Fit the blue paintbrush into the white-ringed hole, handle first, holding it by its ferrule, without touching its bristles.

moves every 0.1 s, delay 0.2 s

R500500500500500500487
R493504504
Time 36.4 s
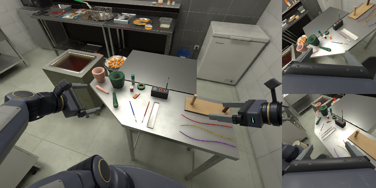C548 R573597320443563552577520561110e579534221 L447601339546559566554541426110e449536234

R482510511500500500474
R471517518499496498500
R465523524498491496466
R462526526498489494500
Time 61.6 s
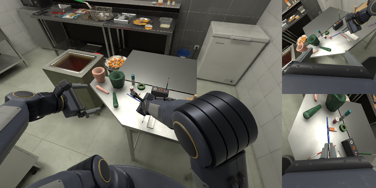C548 R503641367482572567546446570005e528543274 L447601339546559566554541426110e449536234

R517486514504488488500
R517486515504487487500
R517487514504487487500
R516487514504487487500
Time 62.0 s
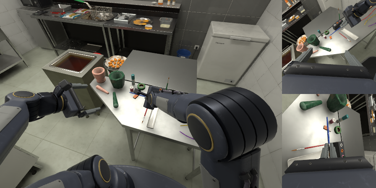C548 R509636372482571568524436573005e533542276 L447601339546559566554541426110e449536234

R515488514503488487500
R514487515504488487500
R513488514504487487500
R512489514504487487500
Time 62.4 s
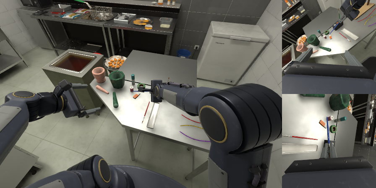C548 R515631379483571568496430572005e539542278 L447601339546559566554541426110e449536234

R511489514504488488500
R510488514503488487500
R509488513503487487500
R508489513504487487500
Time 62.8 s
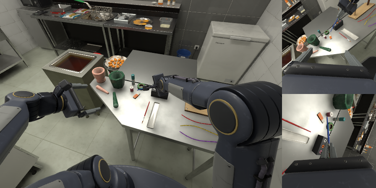C548 R520626386483570569469430564005e545542281 L447601339546559566554541426110e449536234

R507488513504488488500e513504507
R506488513504488487500
R506489512503488487500
R504490511503487487500
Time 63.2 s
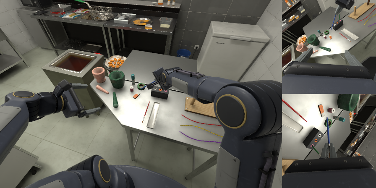C548 R523621392484570569445435553005e550544283 L447601339546559566554541426110e449536234

R503491511504487487500
R502491510504488487500
R502491509503488487500
R501491508503488487500
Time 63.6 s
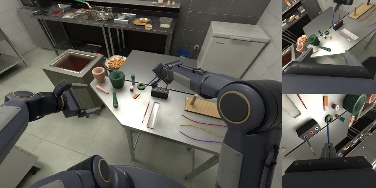C548 R525617398485570570424446537005e553546286 L447601339546559566554541426110e449536234

R501493507503487486500
R500494506503488487500
R500496506503488487500
R500497505504487486500
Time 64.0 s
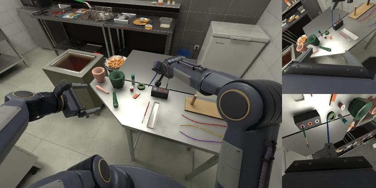C548 R525614401486570570409463519005e555548289 L447601339546559566554541426110e449536234

R500498503504488487500
R499498502503488487500
R499500502503488487500
R500502502502489488500
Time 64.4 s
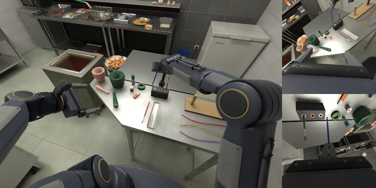C548 R524613404487569571401484497005e556549291 L447601339546559566554541426110e449536234

R500503501502491490500
R500502499502494494500
R500500498501497497500
hold
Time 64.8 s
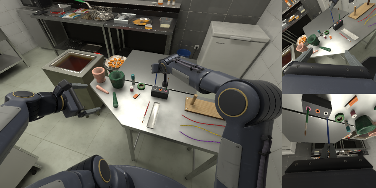C548 R524615405487569572401498484005e557551292 L447601339546559566554540426110e449536234

hold
hold
R501504499
R501508499
R501510499
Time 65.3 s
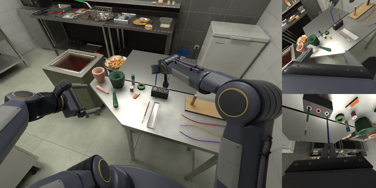C548 R524615405487569572402500482005e557551292 L447601339546559566554541426110e449536234

R500509499
R500508498
R500508498
R500509498
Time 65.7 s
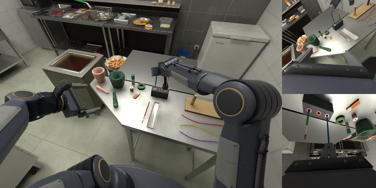C548 R524619405487569572402500483005e556551293 L447601339546559566554541426110e449536234

R501511499
R501512499
R501514499
R500515499
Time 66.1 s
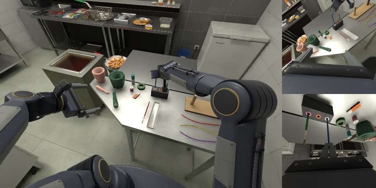C548 R524623405487569572402500483005e555552295 L447601339546559566554541426110e449536234

R500515499
R500512498
R501509498
hold
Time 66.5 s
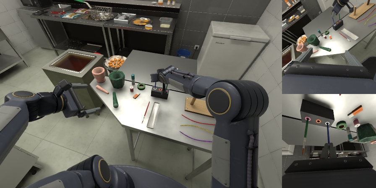C548 R524630405487569572402500483005e554554296 L447601339546559566554541426110e449536234

R501501499
hold
hold
R500500499500500499537
hold
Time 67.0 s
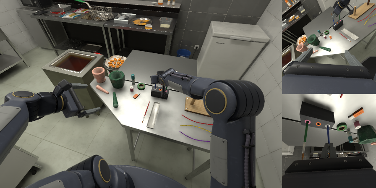C548 R524633405487569572402500483005e553555297 L447601339546559566554541426110e449536234

R501500498500500500500
hold
R501499499
hold
